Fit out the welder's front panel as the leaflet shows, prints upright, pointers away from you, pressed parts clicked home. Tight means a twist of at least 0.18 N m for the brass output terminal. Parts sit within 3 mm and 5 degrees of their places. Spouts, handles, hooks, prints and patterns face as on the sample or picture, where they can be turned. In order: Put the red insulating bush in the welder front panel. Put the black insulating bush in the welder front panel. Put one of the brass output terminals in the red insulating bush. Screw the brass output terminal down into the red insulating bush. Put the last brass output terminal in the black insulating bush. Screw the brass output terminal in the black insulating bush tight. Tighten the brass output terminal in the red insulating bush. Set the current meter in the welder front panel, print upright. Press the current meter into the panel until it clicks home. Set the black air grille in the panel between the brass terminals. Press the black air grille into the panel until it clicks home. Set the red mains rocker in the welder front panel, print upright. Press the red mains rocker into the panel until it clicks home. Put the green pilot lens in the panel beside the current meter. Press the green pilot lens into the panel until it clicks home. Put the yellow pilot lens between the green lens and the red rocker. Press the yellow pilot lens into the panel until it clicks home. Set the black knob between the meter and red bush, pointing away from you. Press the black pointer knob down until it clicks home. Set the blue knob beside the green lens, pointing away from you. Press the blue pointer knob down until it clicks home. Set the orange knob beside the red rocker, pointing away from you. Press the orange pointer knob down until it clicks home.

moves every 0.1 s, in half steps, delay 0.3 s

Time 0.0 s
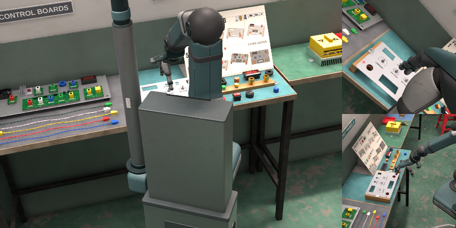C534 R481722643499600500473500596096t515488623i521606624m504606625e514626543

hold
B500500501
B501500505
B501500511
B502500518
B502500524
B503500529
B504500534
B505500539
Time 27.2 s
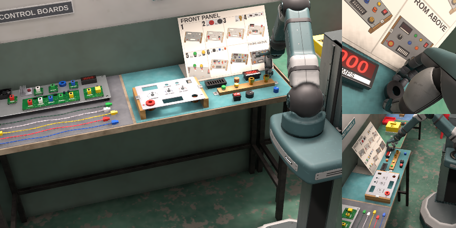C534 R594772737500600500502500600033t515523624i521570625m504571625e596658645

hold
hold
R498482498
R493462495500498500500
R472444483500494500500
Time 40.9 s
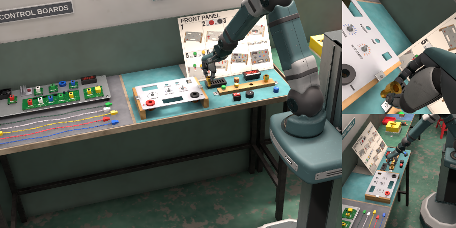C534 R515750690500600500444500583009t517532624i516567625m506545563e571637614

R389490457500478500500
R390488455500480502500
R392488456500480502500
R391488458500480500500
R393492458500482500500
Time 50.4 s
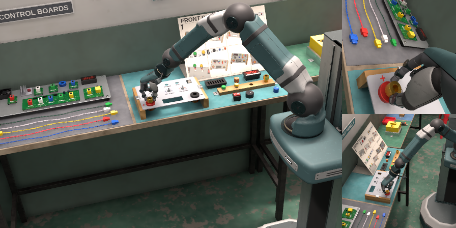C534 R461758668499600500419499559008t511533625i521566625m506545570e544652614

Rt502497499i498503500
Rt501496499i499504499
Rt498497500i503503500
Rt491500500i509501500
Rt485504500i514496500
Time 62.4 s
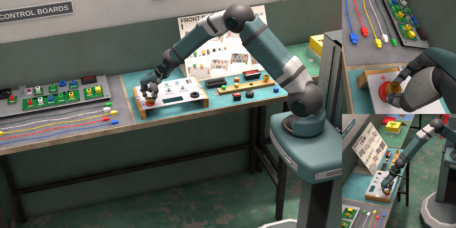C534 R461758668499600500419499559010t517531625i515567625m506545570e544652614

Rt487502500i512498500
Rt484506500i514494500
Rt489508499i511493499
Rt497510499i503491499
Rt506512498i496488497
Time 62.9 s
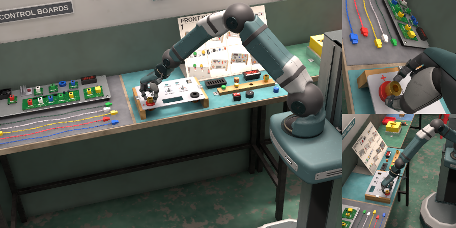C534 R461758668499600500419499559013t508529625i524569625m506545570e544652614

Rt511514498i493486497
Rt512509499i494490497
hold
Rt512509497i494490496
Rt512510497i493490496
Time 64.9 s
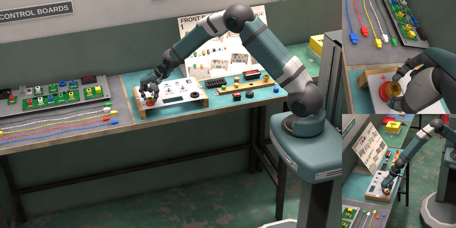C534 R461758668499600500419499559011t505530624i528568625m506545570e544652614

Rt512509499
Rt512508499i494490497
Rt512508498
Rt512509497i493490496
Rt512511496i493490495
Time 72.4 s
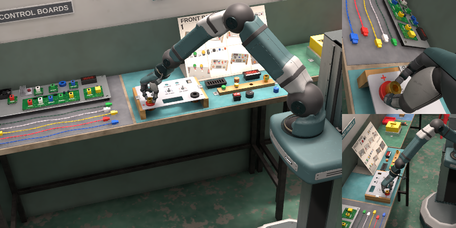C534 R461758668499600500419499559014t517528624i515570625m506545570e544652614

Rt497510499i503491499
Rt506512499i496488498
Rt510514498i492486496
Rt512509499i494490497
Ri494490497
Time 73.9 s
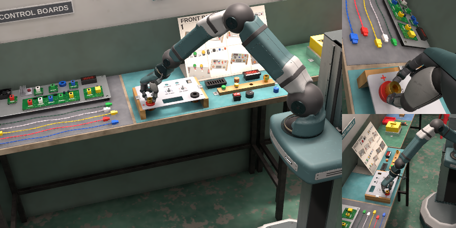C534 R461758668499600500419499559009t515532625i517567625m506545570e544652614

Rt496498500i503503500
Rt489500500i510500500
Rt485505500i515496500
Rt486507500i514493500
Rt494509500i506492500
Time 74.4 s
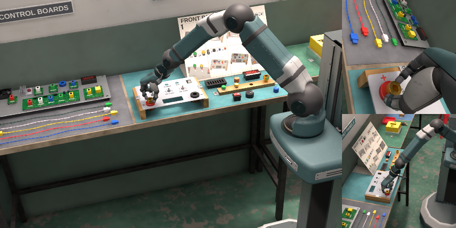C534 R461758668499600500419499559015t515528624i517571625m506545570e544652614

Rt503511499i498489498
Rt510514498i493486497
Rt512509499
Rt512508499i494490497
Rt512508498i494490496
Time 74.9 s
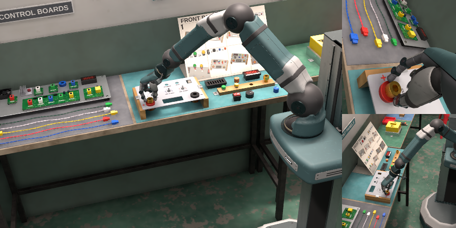C534 R461758668499600500419499559000t502538624i530561625m506545570e544652614

Rt512509497i493490496
Rt512511496i493490495
Rt512512495i493489495
Rt512513495i494488495
Rt511514495i495487496
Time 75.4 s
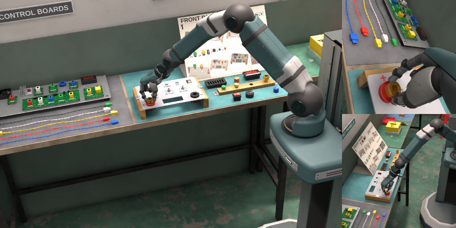C534 R461758668499600500419499559005t507534624i525564625m506545570e544652614

Rt510515495i497486496
Rt504500500i497500500
Rt502498500i498502500
Rt501496500i499504500
Rt499497499i501503499
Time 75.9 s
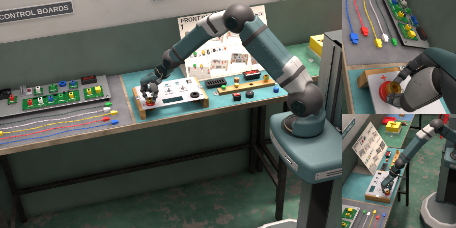C534 R461758668499600500419499559009t516532625i516567625m506545570e544652614

Rt493499499i508501500
Rt486503499i513497500
Rt485507500i515494500
Rt490508500i509493500
Rt499510500i501491499
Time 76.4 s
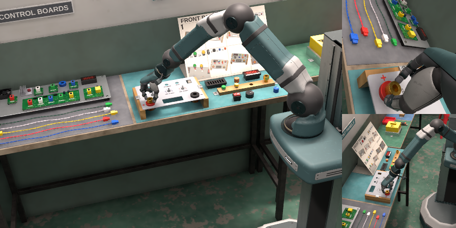C534 R461758668499600500419499559015t513528624i520571625m506545570e544652614

Rt508513498i495487497
Rt511514498i493486496
Rt512508499i494490497
hold
Rt512509497i493490496
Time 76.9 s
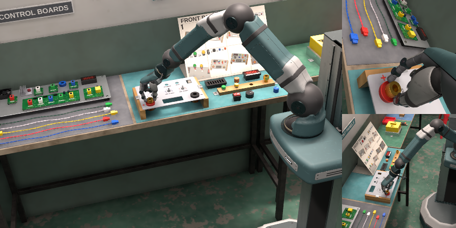C534 R461758668499600500419499559000t503538624i530561625m506545570e544652614

Rt512510497
Rt513511496i493489496
Rt513512495i494488495
Rt512513495i494487495
Rt511515494i496486495
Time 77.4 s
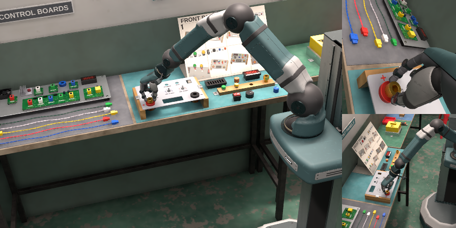C534 R461758668499600500419499559005t507535625i525564625m506545570e544652614

Ri498486496
Rt503500500i497501500
Rt502496500i498504500
Rt501496500i500504500
Rt496498500i505502500
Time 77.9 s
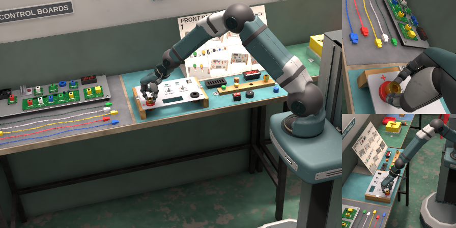C534 R461758669499600500419499559009t517532624i516567625m506545570e544652614

Rt488501500i511499500
Rt484506500i514495500
Rt486507499i512493499
Rt496509499i505492499
Rt505512499i497489498
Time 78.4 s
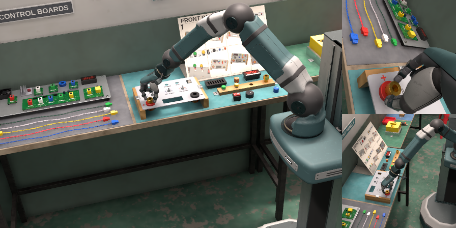C534 R461758668499600500419499559014t509529625i523570625m506545570e544652614

Rt511514498i493486497
Rt512509499i494490497
Ri494490497
R500502500t512508498i494490496
Rt512510497i494490496
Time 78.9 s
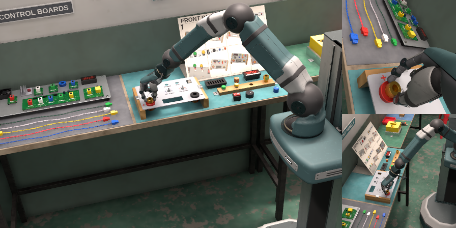C534 R461758668499600500419499559000t503538624i529561625m506545570e544652614

Rt512511496i493490496
Rt513512495i493489495
Rt513513495i494488495
Ri495486496
Rt510515495
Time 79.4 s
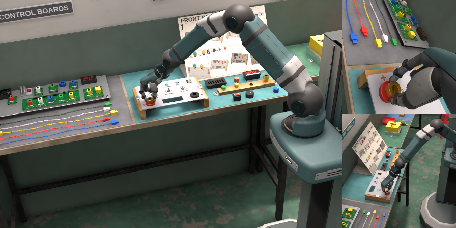C534 R461758668499600500419499559006t508534624i523565626m506545570e544652614

Rt504500500i497500500
Rt502497499i499503499
Rt501496499i499504499
Rt498497500i503503500
Rt491499500i509501500
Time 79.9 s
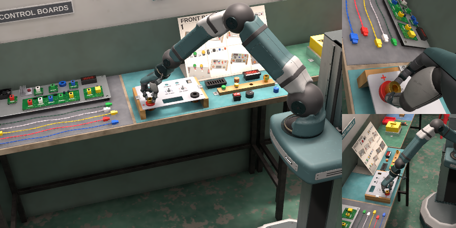C534 R461758668499600500419499559011t517531625i515568625m506545570e544652614

Rt485504500i514496500
Rt485508500i514493500
Rt492509500i508492500
Rt501511499i499490499
Rt509513498i493487497
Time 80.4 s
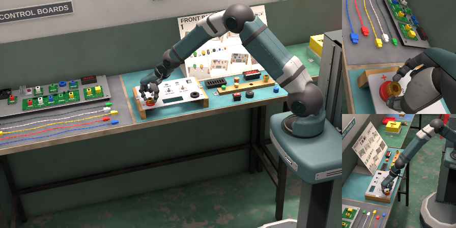C534 R461758668499600500419499559012t506530624i527569625m506545570e544652614

Rt511513497i493487496
Rt512508499i495490497
Ri495491497
Rt512508498i494490496
Ri494490496
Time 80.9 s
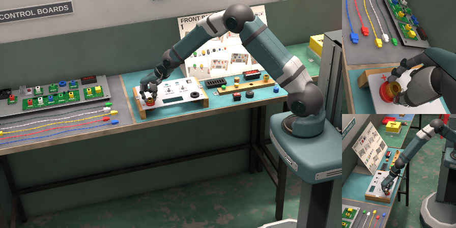C534 R461758668499600500419499559000t503538624i529561625m506545570e544652614

Rt512510497i494490496
Rt512511496i494489496
hold
Rt510513496i496488496
hold
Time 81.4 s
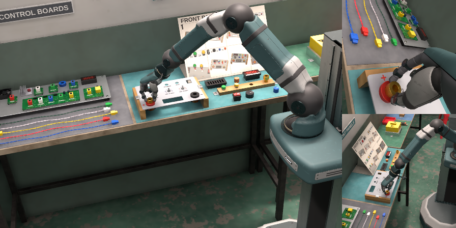C534 R461758668499600500419499559006t508534625i524564625m506545570e544652614

Rt500499499i499502499
Rt499496499i501505499
Rt498496499
Rt496499500i505501500
Rt492503500i507497500
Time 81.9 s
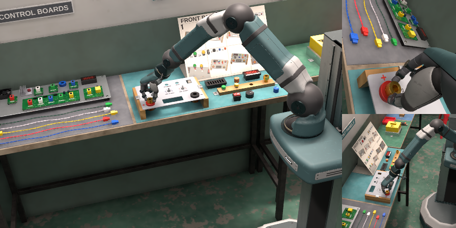C534 R461758668499600500419499559011t510531624i521568625m506545570e544652614

Rt491506500i509494500
Rt494507500i506494500
Rt500508500i500493500
Rt507511499i495489498
Rt511513498i493486496
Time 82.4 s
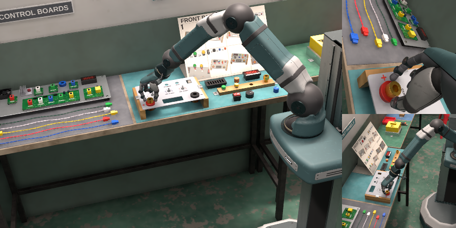C534 R461758668499600500419499559008t501533624i531566625m506545570e544652614

Rt512509499i494490497
hold
hold
hold
Rt510509498
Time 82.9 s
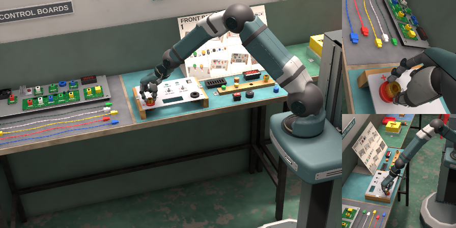C534 R461758668499600500419499559001t504537624i529562625m506545570e544652614

hold
hold
hold
hold
Rt507512497
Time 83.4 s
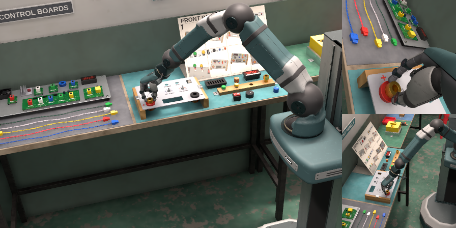C534 R461758669499600500419499559003t505536625i528562625m506545570e544652614

Rt502506499i499495498
Rt497499499i503502499
Rt497497500i503503500
Rt501495500i499505500
Rt507494500i493506500
Rt512494500i488506500
Rt512496500i489504500
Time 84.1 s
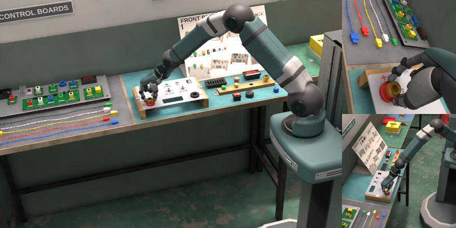C534 R461758668499600500419499559005t502535624i531565625m506545570e544652614

Rt499500500i500499500m500500501
Rt502496500i497498500m500499504
hold
Rt504494500i496502500m500499503
Ri497502500
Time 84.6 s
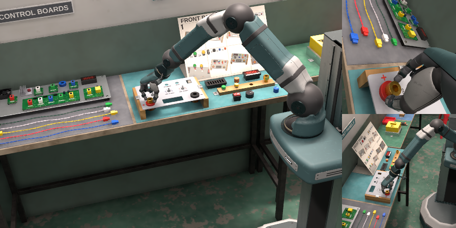C534 R461758668499600500419499559014t512529624i520570625m506545570e544652614

R500498500t500496500i498503500
R500482500t500498500
R506466501i500501500
R531456509500504500500
R562460520500510500500
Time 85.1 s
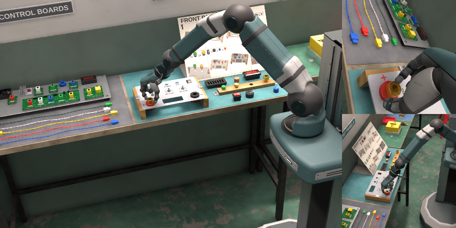C534 R461758668499600500419499559021t515522624i515572625m506544574e544652614

R588474531500514500500
R602490535500516500500
R606500536500518498500
R607502538498520498500
R607502538498520498500
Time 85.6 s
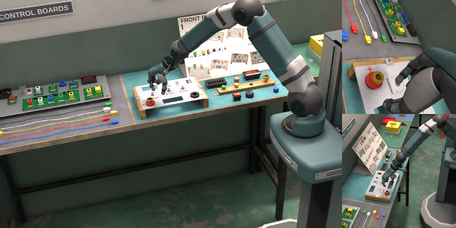C534 R475749673499600500424499565021t515522624i515572625m506544574e555643612

R609504538500520498500
R609504538500520500500
R609502538500522500500
R609502538500522498500
R609504538500522498500
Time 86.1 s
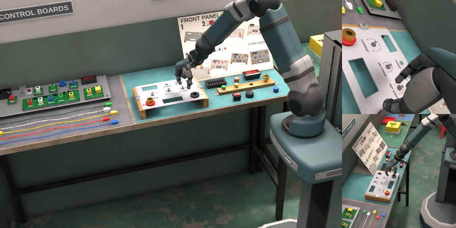C534 R505750683499600500438500578021t515522624i515572625m506544574e567638613

R609504538500522498500
R609502538500524498500
R612502537500524498500
R611502539500524498500
R609504538500524498500
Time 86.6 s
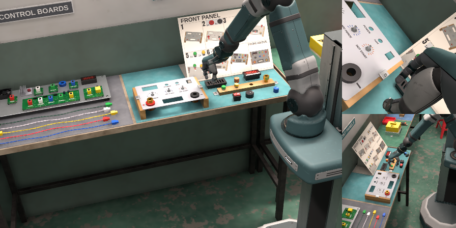C534 R532751693499600500455500589021t515522624i515572625m506544574e576635614

R609504538500524498500
R612502537500524498500
R612502537500524498500
R610502536500524500500
R607504538500524500500
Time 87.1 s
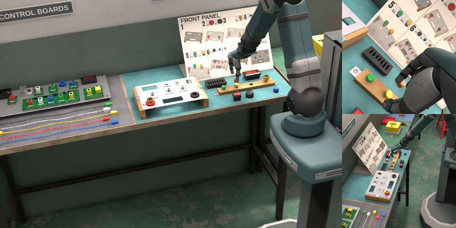C534 R556752701500600500474500596021t515522624i515572625m506544574e585635616

R602502535500522500500
R592502529500518498500
R571502522500514498500
R548502514502510498500
R525500506
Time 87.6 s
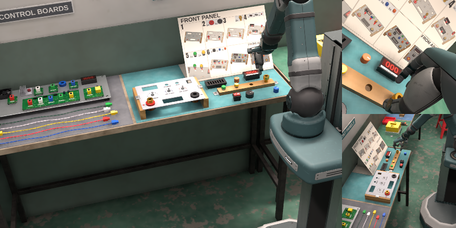C534 R582752710499600499494500600021t515522624i515572625m506544574e593637621

R512500502
hold
hold
R493518505500498500500
R485536508
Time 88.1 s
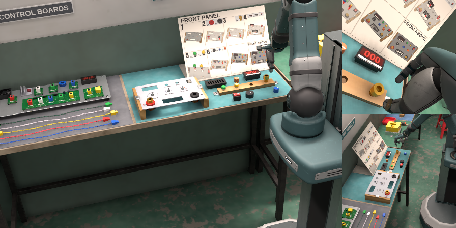C534 R591753713500600500500500600021t515522624i515572625m506544574e595637622

R482548511500498500500
R486548510500498500500
R493542505500498500500
R496530501
R498516500
